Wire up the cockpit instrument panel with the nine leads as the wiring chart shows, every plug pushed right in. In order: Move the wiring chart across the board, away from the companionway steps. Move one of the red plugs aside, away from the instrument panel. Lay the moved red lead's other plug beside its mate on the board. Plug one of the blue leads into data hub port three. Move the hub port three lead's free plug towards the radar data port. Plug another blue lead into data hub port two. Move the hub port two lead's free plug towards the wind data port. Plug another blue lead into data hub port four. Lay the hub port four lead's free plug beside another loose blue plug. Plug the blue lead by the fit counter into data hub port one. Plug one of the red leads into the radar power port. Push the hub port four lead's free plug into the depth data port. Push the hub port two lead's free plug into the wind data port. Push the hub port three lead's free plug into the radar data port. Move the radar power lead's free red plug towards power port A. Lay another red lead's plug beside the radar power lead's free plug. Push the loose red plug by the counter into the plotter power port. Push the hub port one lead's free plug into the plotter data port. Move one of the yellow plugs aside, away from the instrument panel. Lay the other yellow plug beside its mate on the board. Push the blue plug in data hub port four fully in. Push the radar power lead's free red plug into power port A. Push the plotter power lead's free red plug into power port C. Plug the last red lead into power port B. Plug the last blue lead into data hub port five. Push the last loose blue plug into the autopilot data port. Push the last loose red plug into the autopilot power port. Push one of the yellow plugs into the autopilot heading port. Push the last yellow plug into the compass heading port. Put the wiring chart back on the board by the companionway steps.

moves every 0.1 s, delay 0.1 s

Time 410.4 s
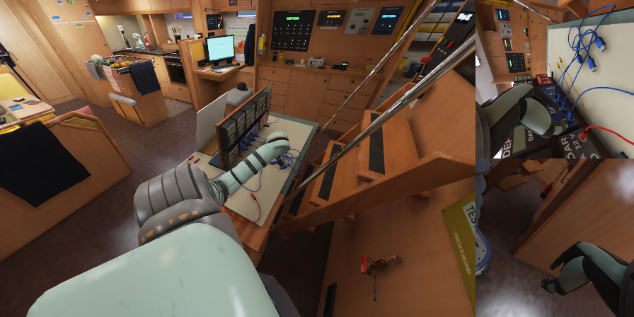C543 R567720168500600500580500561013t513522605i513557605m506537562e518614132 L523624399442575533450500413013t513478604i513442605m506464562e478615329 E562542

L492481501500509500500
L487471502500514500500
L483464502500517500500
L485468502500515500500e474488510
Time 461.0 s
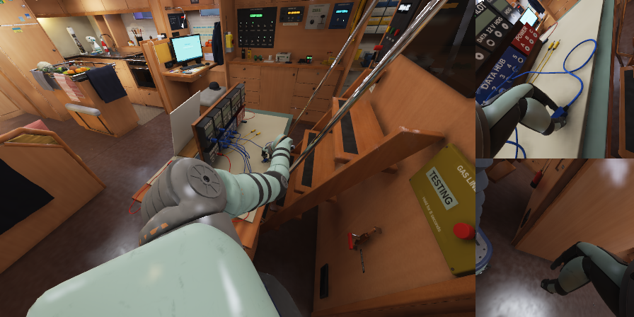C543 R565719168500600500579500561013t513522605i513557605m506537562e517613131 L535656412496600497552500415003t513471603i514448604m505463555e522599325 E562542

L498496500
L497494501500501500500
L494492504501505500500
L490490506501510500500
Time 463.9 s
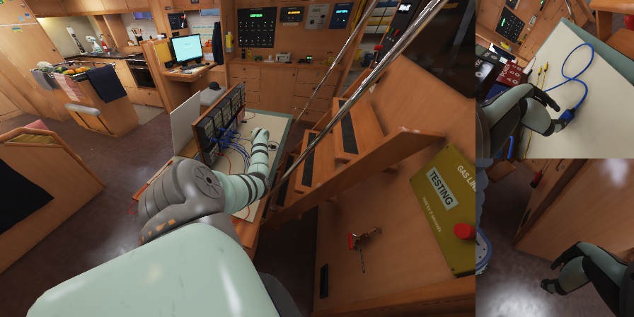C543 R566719168500600500579500561013t513522605i513557605m506537562e517613131 L521651424483599501496500400007t513474604i515446605m505463554e511604329 E562542

L504496499501500526500t500503501i499498501m500500505
L504497499501500526500
L503497500501500523500i499499500m500500502
L501497500501500518500m500500502
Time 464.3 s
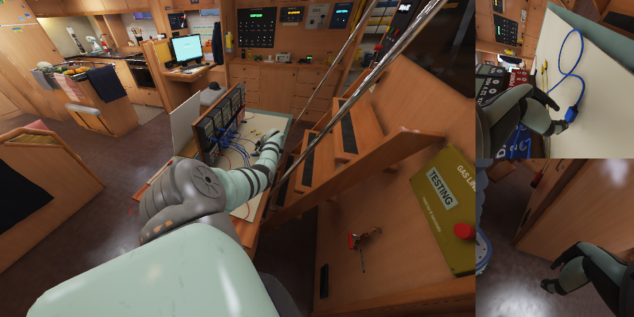C543 R565719168500600500579500561013t513522605i513557605m506537562e517613131 L521649424448585502496500400012t513478604i514443606m505463559e513598333 E562542

L500497499501500511500
L500498499m500500502
hold
hold
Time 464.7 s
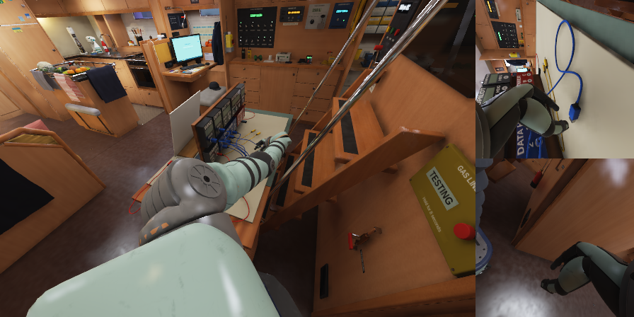C543 R565719168500600500579500561013t513522605i513557605m506537562e517613131 L521648424433574503496500400013t513478605i513443605m505464561e514591339 E562542

L500503499500502500500
L500509499500503500500
L499512500500503500500
L498512499500502499500e497484513
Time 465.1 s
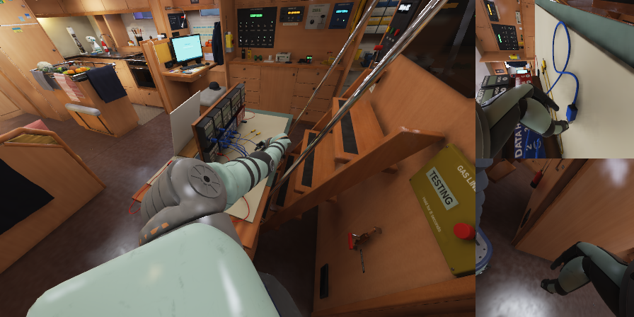C543 R565719168500600500579500561013t513522605i513557605m506537562e517613131 L521651424433574505494500400013t513478605i513443605m505464562e514591339 E562542

L498507498e498489508
hold
L500498500500501500500
hold
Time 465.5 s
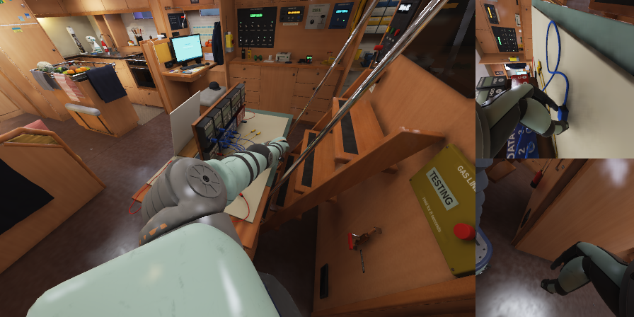C543 R566719168500600500579500561013t513522605i513557605m506537562e517613131 L521655424433574506492501400013t513478605i513443605m505464562e513586343 E562542

hold
L499499499
hold
hold
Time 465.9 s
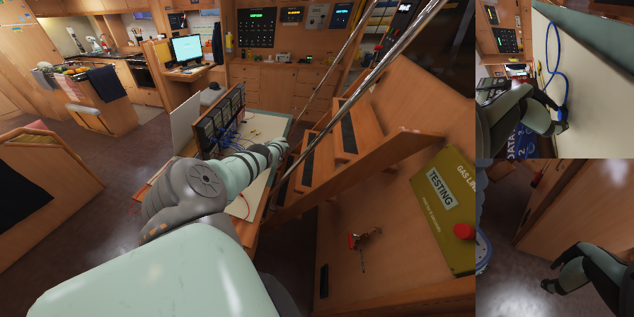C543 R565719168500600500579500561013t513522605i513557605m506537562e517613131 L521655424433574506491500400013t513478605i513443605m505464562e513586343 E562542

hold
Lt500495500i500505500
L499499499
Lt500495500i500506500
Lt500495500i501506500
Lt500495500
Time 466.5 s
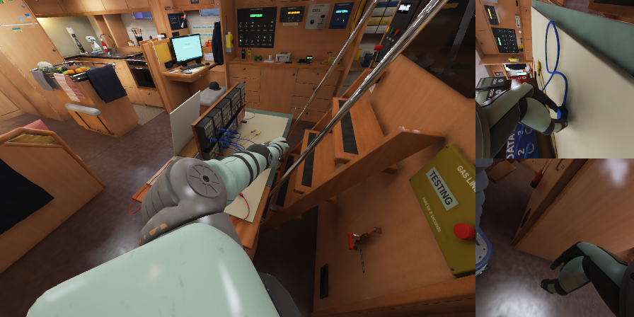C543 R565719168500600500579500561013t513522605i513557605m506537562e517613131 L521655424433574506491500400006t513474605i513447606m505464562e513587343 E562542

Lt500496499i501505499
Lt500495498i500506498m500500499
Lt500499499i500502499m500500499
Lt500501500i500499500m500500501
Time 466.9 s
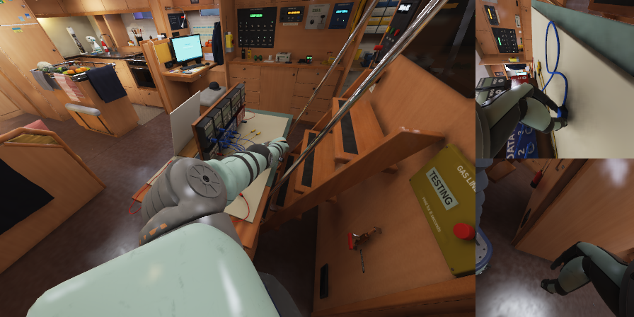C543 R565719168500600500579500561013t513522605i513557605m506537562e517613131 L521655424433574506491500400005t513473605i513448606m505464562e513586343 E562542

Lt500502500i500498500m500500501
Lt500502500i500497500
Lt500503500i500497500
Lt500505500i500494500
Lt500503500i500496500
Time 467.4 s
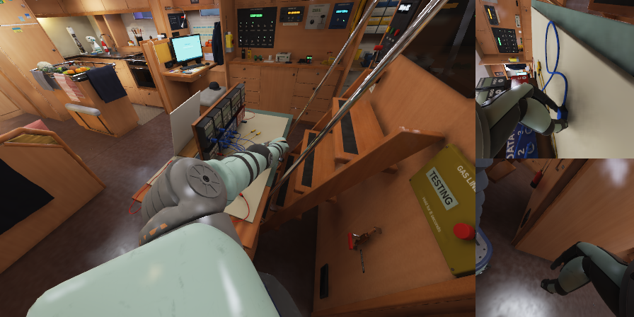C543 R565719168500600500579500561013t513522605i513557605m506537562e517613131 L521655424433574506491500400010t513477605i513445606m505463562e513587343 E562542

hold
Li500500499
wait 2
L499499499499499500500
hold
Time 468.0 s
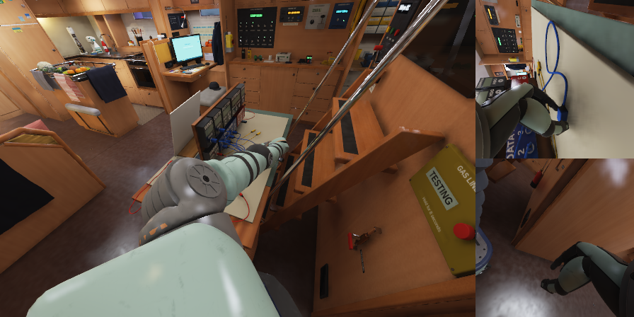C543 R565719168500600500579500561013t513522605i513557605m506537562e517613131 L521655424433574506491500400013t513479605i513443605m505463562e513586343 E562542

hold
hold
hold
hold
R499500499 Le499487507
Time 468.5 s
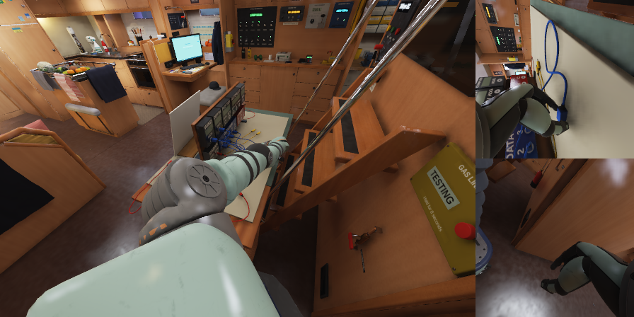C543 R565719168500600500579500561013t513522605i513557605m506537562e517613131 L521655424433574505492499400013t513479605i513443605m505463562e513586343 E562542

R499502499
R500502500
R500501500 Le501495503
hold
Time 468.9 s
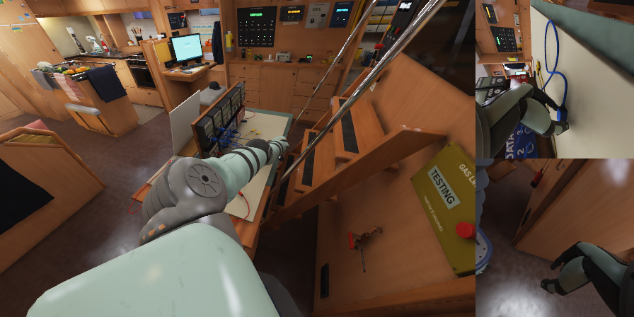C543 R565719168500600500579500561013t513522605i513557605m506537562e517613131 L520654424433574505492499400013t513479605i513443605m505463562e512583344 E562542

hold
R500498500
hold
hold
L501499500
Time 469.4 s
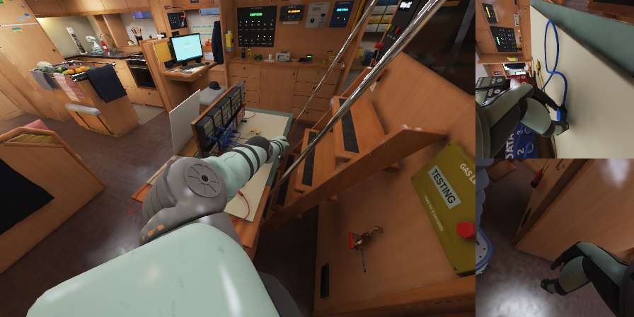C543 R565719168500600500579500561013t513522605i513557605m506537562e516613131 L520654424433574505492499400013t513479605i513443605m505463562e512581345 E562542

L501500500e500520489
Le500513493
L499499499501500500500
hold
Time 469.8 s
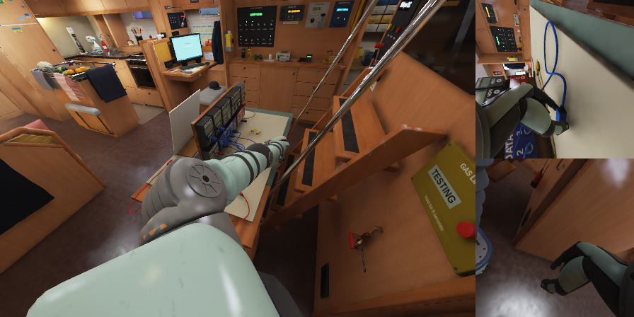C543 R565719168500600500579500561013t513522605i513557605m506537562e516613131 L521654424433574505492499400013t513479605i513443605m505463562e513586342 E562542

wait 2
L499498499
hold
Lt500496500i499501501
Lt500494500i499503501
Lt500494500i500504500
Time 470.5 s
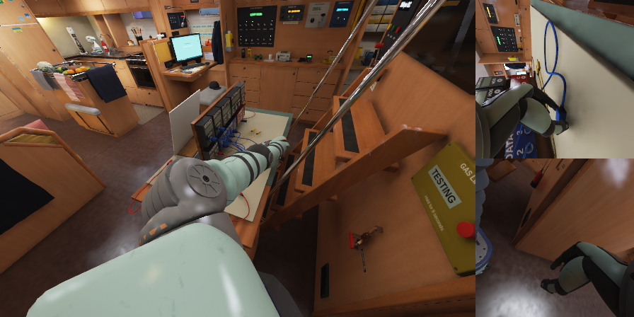C543 R565719168500600500579500561013t513522605i513557605m506537562e516613131 L521654424433574505492500400012t513477605i513443606m505464562e513587342 E562542

Lt500494500i501507500
Lt500494500i501507500
Lt500499500i500504500
Lt501493498i501506498m500500499
